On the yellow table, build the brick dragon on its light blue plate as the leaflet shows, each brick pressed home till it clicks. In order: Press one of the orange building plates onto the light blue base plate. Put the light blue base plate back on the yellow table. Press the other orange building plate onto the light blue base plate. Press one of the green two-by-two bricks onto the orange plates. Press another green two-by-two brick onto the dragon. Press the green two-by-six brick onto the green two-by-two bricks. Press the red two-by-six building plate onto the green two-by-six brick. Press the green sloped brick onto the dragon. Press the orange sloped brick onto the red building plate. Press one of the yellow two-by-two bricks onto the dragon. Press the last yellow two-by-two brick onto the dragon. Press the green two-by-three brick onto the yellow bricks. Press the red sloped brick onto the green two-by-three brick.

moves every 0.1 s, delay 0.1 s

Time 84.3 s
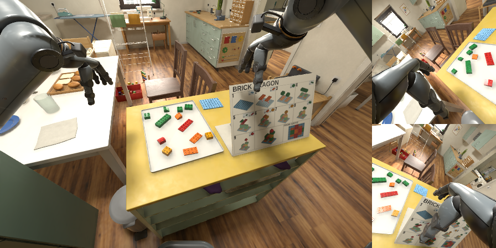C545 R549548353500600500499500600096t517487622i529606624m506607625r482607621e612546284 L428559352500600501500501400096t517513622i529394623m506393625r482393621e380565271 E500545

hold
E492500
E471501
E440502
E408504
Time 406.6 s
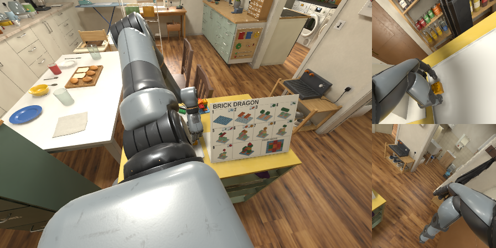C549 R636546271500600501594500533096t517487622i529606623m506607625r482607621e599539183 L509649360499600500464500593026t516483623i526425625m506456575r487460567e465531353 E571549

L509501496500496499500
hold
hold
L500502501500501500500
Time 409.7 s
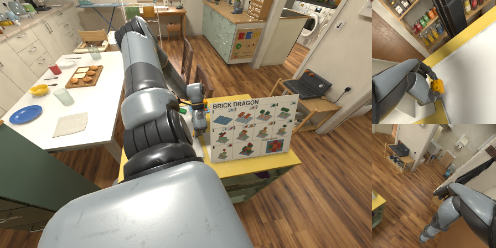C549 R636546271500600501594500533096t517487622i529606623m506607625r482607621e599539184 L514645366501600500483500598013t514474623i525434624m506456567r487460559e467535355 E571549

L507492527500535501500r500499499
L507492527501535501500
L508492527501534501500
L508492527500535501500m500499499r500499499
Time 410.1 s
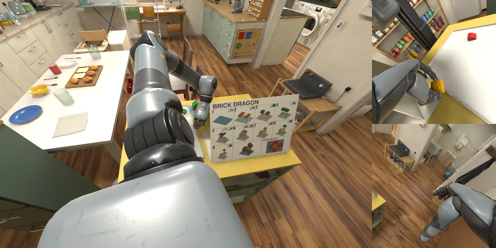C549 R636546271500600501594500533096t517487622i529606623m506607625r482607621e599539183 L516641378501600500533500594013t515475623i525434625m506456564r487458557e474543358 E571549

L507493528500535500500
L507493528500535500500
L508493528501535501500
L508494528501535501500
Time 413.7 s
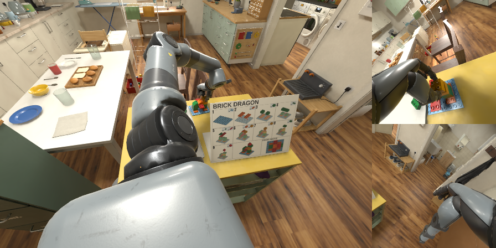C549 R636546271500600501594500533096t517487622i529606623m506607625r482607621e599539183 L528638429500600500550500414014t517475623i525434625m506455563r486457556e482543359 E571549

hold
L500503500
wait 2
L500505500t505472490
L500508500
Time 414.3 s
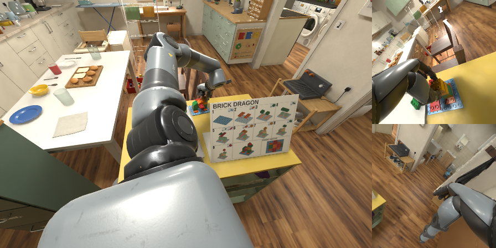C549 R636546271500600501594500533096t517487622i529606623m506607625r482607621e599539184 L528638429500600500550500414014t517475623i525434625m506455563r486457556e482544359 E571549

L500512499
L500515500
L500514500
Lt503473491
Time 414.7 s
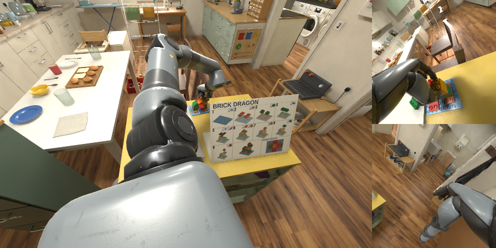C549 R636546271500600501594499533096t517487622i529606623m506607625r482607621e599539184 L528640430501600501551500414014t516474623i525434625m506455563r486457556e483545360 E571549

hold
hold
L500505499t502486497i499514496
L500498499500500500500t501500500i500500501
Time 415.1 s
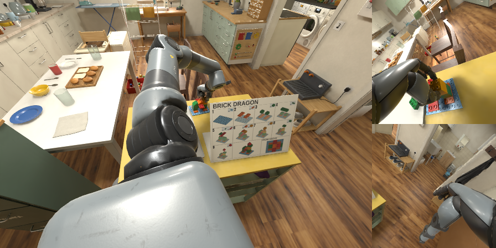C549 R636546271500600501594499533096t517487622i529606623m506607625r482607621e599539184 L528640430501600501551501414013t515474623i525434624m506455563r486457556e483545361 E571549

L500498500t501501500i500499500
L500497500t501501500i500499500
L500491499t501501499i500498499
L499484499500501500500t500502500i500498500
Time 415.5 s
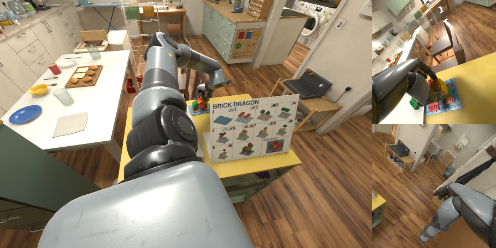C549 R636546271500600501594500533096t517487622i529606623m506607625r482607621e599539183 L528639429501600501551501414017t516477623i525432625m506455563r486457556e481544359 E571549

L494477499500503500500t501507500i501492500m500501504r500501504
L487476498500505500500i501494500m500502507r500501505
L475483496500510500500t501504501m500502507r500501505
L464493493499514500500m500500506r500501505
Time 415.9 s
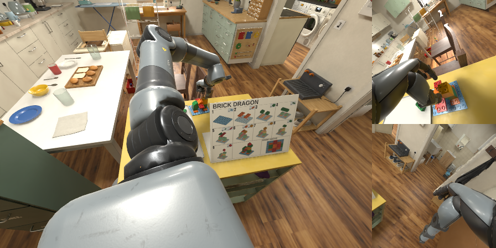C549 R636546271500600501594500533096t517487622i529606623m506607625r482607621e599539183 L525630429501600502547501412025t517482623i526425625m506456567r487458559e476538358 E571549

L460502491499516500500m500499505r500501505
L460508491499516500500r500501504
L462514492499516500500m500500502
L464518493499515500500r500500501
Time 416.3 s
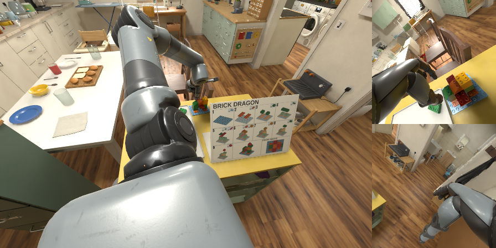C549 R636546271500600501594500533096t517487622i529606623m506607625r482607621e599539183 L509630425501600501526501404027t517483624i526425625m506456574r487460565e466528352 E571549

L466522493499515500500
L469524493500516500500
L477524495500516500500
L484523496500514500500
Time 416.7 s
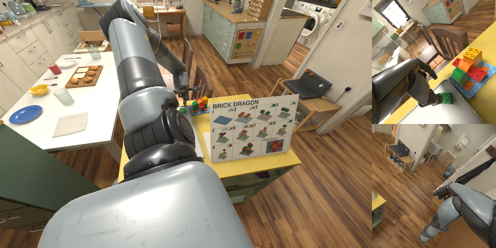C549 R636546271500600501594500533096t517487622i529606623m506607625r482607621e599539183 L495639422500600500503500400026t517483624i526425625m506456575r487460566e463525350 E571549

L492519498500510500500
L497514499500506500500
L500508499500503500500
hold
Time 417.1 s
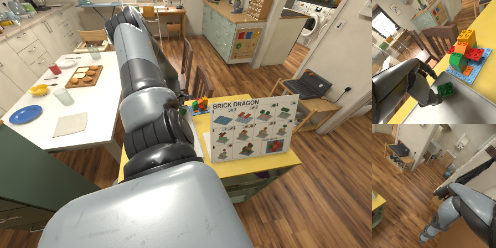C549 R636546271500600501594500533096t517487622i529606623m506607625r482607621e599539183 L490648421500600500486500401026t517483624i526425625m506456575r487460566e464529352 E571549

L500499500
hold
L500500500
L500503499
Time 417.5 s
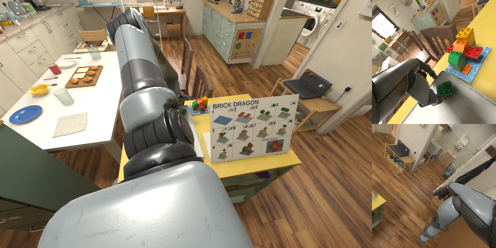C549 R636546271500600501594500533096t517487622i529606623m506607625r482607621e599539183 L490648422500600500486500401026t517483624i526425625m506456575r487460566e464529352 E571549

L500506497
L500510498
L500512499
L499511500
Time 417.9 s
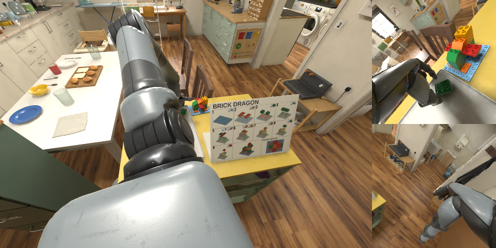C549 R636546271500600501594500533096t517487622i529606623m506607625r482607621e599539183 L490651421500600500486500401026t517483624i526425625m506456575r487460566e465531353 E571549

L500509500
L500506500
L500503500
L500501500
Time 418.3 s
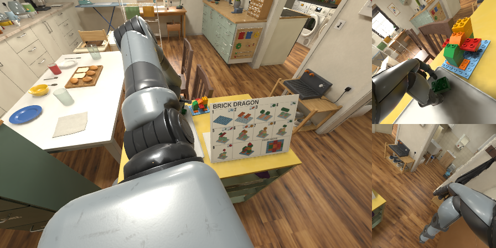C549 R636546271500600501594500533096t517487622i529606623m506607625r482607621e599539183 L490655421500600500486500401026t517483624i526425625m506456575r487460566e466533354 E571549

hold
hold
Lt500494500i500505500
Lt500488500i499510500
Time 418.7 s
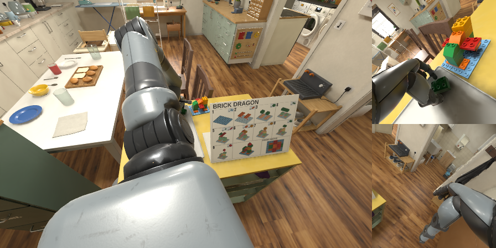C549 R636546271500600501594500533096t517487622i529606623m506607625r482607621e599539183 L490655421500600501486501401026t517483624i526425625m506456575r487460566e466534354 E571549

Lt500488500i499511500
Li499509500
Lt501491497i499509497m500500499r500500499
Lt502481494i498519493m500500497r500500497
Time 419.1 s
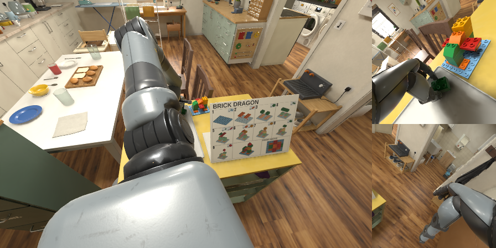C549 R636546271500600501594500533096t517487622i529606623m506607625r482607621e599539183 L490655421500600501486501401015t516475624i525432626m506456575r487460566e466534354 E571549

Lt504472490i498526489
Li498525490m500500497r500500497
L500496500t506471490i498527489m500500497r500500497
L500488500499499500500m500500497
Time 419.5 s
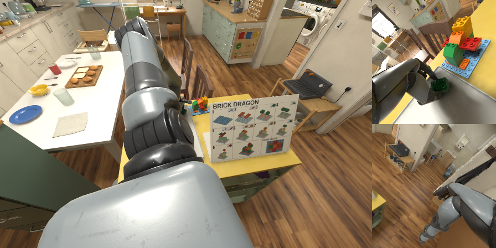C549 R636546271500600501594500533096t517487622i529606623m506607625r482607621e599539183 L490655421500600501486501401012t514473623i525433625m506456571r487460563e466534354 E571549

L504478501500496500500m500500497r500500497
L511470503500491500500
L521466503500487500500t507472490m500500497r500499497
L531463506500484500500
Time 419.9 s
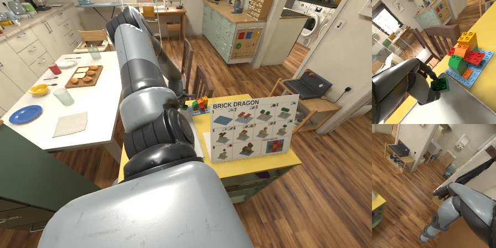C549 R636546271500600501594500533096t517487622i529606623m506607625r482607621e599539183 L493645422500600500495500400012t514473623i525433625m506456568r487459560e465529352 E571549

L539464508500482500500
L543467510500481501500m500500497r500499498
L545473511500481501500
L546478511500481500500
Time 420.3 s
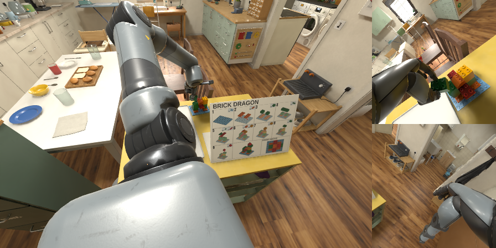C549 R636546271500600501594500533096t517487622i529606623m506607625r482607621e599539183 L510630425500600500522500402012t514473623i525433625m506456565r487458557e465527352 E571549

L542488509500482500500
L534500507500482501500
L523509505501485501500t508472491m500499500r500499500e527522510
L511514502501490500500e519515506
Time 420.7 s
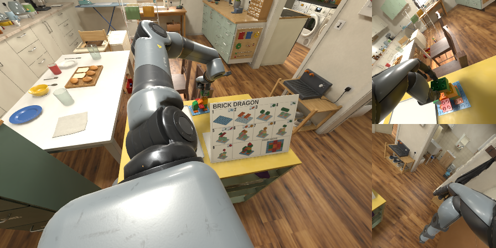C549 R636546271500600501594500533096t517487622i529606623m506607625r482607621e599539183 L526627429500600499548499412012t514473623i525433625m506456563r486458556e475536357 E571549

L503511501501495500500e510506502
Le504503501
hold
hold
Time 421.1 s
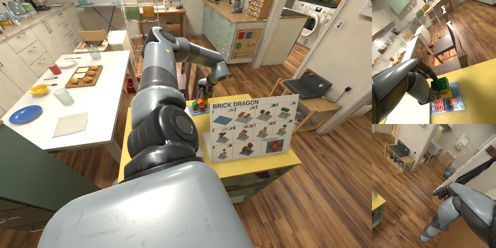C549 R636546271500600501594500533096t517487622i529606623m506607625r482607621e599539183 L528630429500600500554500416013t515473623i525433625m506455563r486457556e480540359 E571549

hold
L500503499500499500500
L500506499
L500506499500499500500
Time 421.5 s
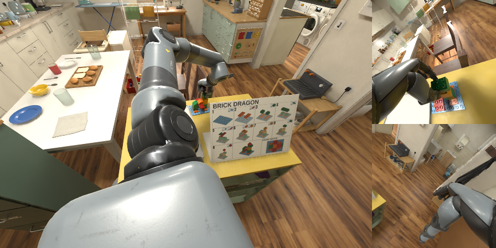C549 R636546271500600501594500533096t517487622i529606623m506607625r482607621e599539183 L528631429500600500554500416013t515473624i525433625m506455563r486457556e480540359 E571549

L501504499t508472490i498528489
L501504499
L500504500
hold
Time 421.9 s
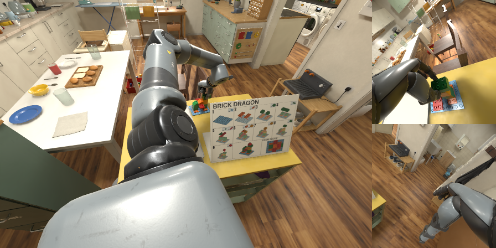C549 R636546271500600501594500533096t517487622i529606623m506607625r482607621e599539183 L528633429500600500555500416013t516474624i525433625m506455563r486457556e481542359 E571549

hold
L500503500
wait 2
L500505500
L500507500
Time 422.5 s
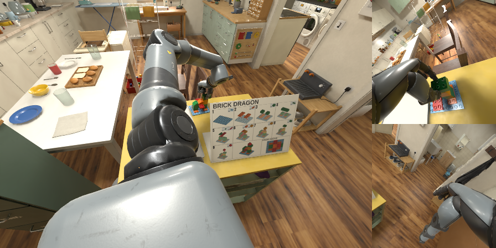C549 R636546271500600501594500533096t517487622i529606623m506607625r482607621e599539184 L528633429500600500555500416013t516473623i525433625m506455563r486457556e481542359 E571549

L500511500
L499516500
L500514500
Lt504472490i498527489
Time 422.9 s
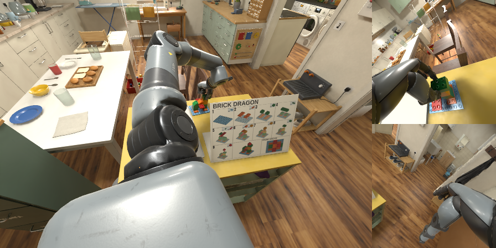C549 R636546271500600501594499533096t517487622i529606623m506607625r482607621e599539185 L528634430501600501555501416013t516473623i525433625m506455563r486457556e482543360 E571549

hold
hold
L500505500t503479494i498521493
L500499499500501500500t501493498i499507498
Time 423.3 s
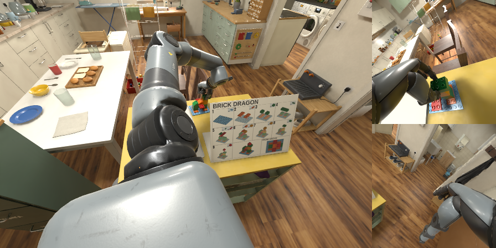C549 R636546271500600501594499533096t517487622i529606623m506607625r482607621e599539184 L528634430500600501555501417013t515473623i525433624m506455563r486457556e482543360 E571549

L500498500t501500500i500499500
L500497500500500500500t501501500i500499500
L500490499t501501500i500498500
L498482498t500502500i500498500
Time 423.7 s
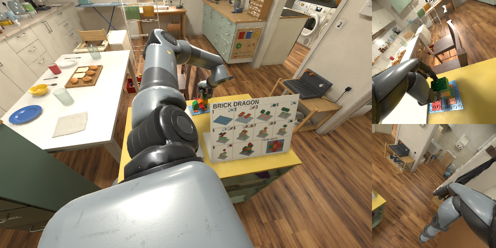C549 R636546271500600501594500533096t517487622i529606623m506607625r482607621e599539183 L528633429500600501555501416016t515475623i526431625m506455563r486457556e481542359 E571549

L489478494500496500500t500506500i500495500m500500502r500501502
L478479489500490500500t501508500i501494500m500501506r500501505
L466485482500483500500i500496500m500502507r500501505
L457492475499478500500m500501507r500501505
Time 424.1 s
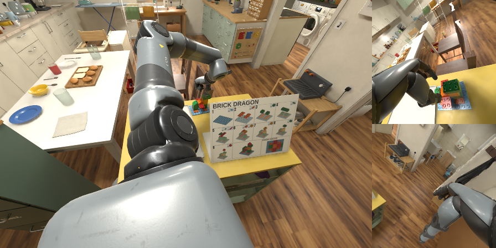C549 R636546271500600501594500533096t517487622i529606623m506607625r482607621e599539183 L522625425500600502563501422024t515481623i526425625m506456567r487458560e476536357 E571549

L453498471499476500500t501501500m500500506r500501505
L453502469499475500500r500501504
L455505467499475501500r500501503
L456506466499475501500
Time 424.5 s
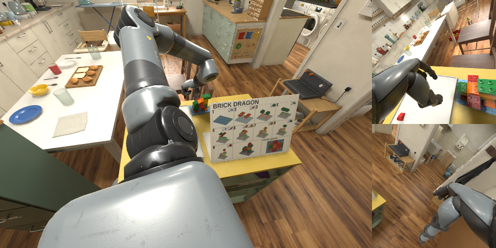C549 R636546271500600501594500533096t517487622i529606623m506607625r482607621e599539183 L503624413500600501586500449026t516483623i526425625m506457574r487459565e468529353 E571549

L457508465499475500500
L458508463499475500500
L459509461499475500500
L461511460499475500500
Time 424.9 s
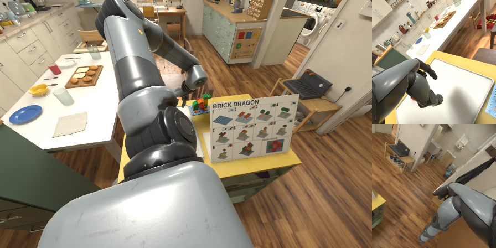C549 R636546271500600501594500533096t517487622i529606623m506607625r482607621e599539183 L485627397500600501599500483027t517483623i526425625m506457574r487460566e462522348 E571549

L463512460499475500500
L464513459499475500500e490493492
L466514458499475500500
L468515458499475500500
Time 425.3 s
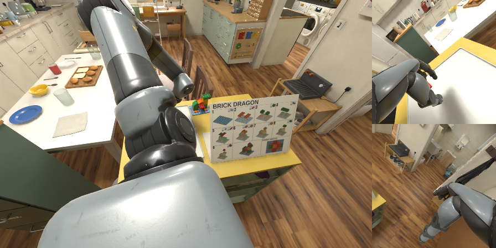C549 R636547271500600501594500533096t517487622i529606623m506607625r482607621e599539183 L469633380500600501598500520027t517483623i526425625m506457574r487460566e458518344 E571549

L469517458499475500500
L474518461499476500500
L480519467499477500500
L485519475500478500500
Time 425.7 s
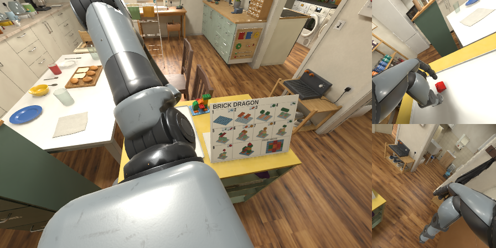C549 R636547271500600501594500533096t517487622i529606623m506607625r482607621e599539183 L457641363500600500584500554027t517483623i526425625m506457574r487460566e456517343 E571549

L491517486500483500500
L496514493499490500500
L498508497499496500500
hold
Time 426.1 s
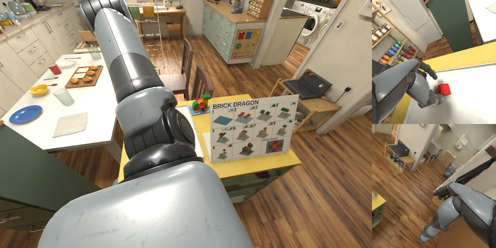C549 R636547271500600501594500533096t517487622i529606623m506607625r482607621e599539183 L454648357500600500571500571027t517483623i526425625m506457574r487460566e458520345 E571549

hold
hold
hold
L501504500
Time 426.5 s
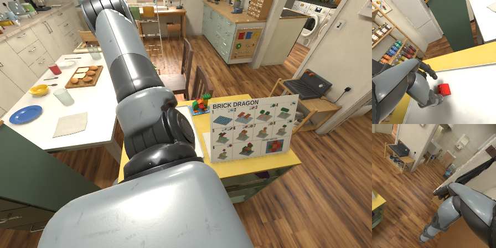C549 R636547271500600501594500533096t517487622i529606623m506607625r482607621e599539183 L454648357500600500571500571027t517483623i526425625m506457574r487460566e458521346 E571549

L501509501
L500512500
L500513500
L500512500
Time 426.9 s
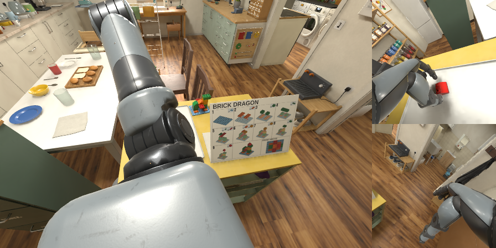C549 R636547271500600501594500533096t517487622i529606623m506607625r482607621e599539183 L454652357500600500571500571027t517483623i526425625m506457574r487460566e459523347 E571549

L500510500
L500506500
L500503500
hold
